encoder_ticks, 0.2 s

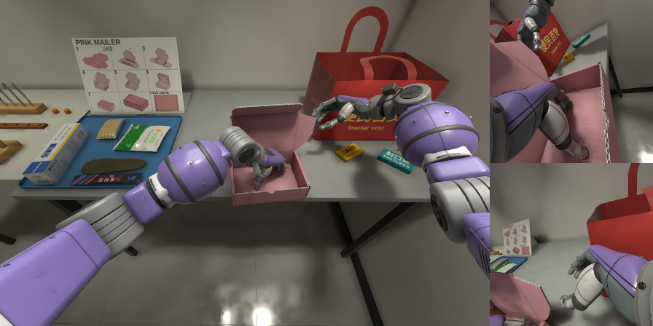R joints 83 31 -20 44 89 -69 -7, 676 -238 902, -9 76 -64, 99 12 0, 45, tips 15 17 124, 21 77 126, 4 77 125, -13 77 121. L joints 76 13 -61 83 45 -60 2, 541 -81 776, 1 -2 -100, -59 81 -2, 86, tips 16 5 124, 21 -96 126, 4 -96 125, -13 -97 122. Torso joints 388. Base. Head 0 49. Camera 175 0 1265, 66 0 -75, 0 -100 0
2997,2401,1815,2550,3057,1265,1973,45,15,17,124,21,77,126,4,77,125,-13,77,121,2917,2199,1358,2991,2559,1367,2068,86,16,5,124,21,-96,126,4,-96,125,-13,-97,122,388,0,0,2048,2047,2602

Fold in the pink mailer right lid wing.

2983,2389,1809,2584,3044,1284,2003,45,15,18,124,21,77,126,4,78,126,-13,77,121,2911,2196,1354,2967,2561,1379,2057,85,13,-1,125,21,-97,126,2,-107,126,-13,-97,122,388,0,0,2048,2047,2602
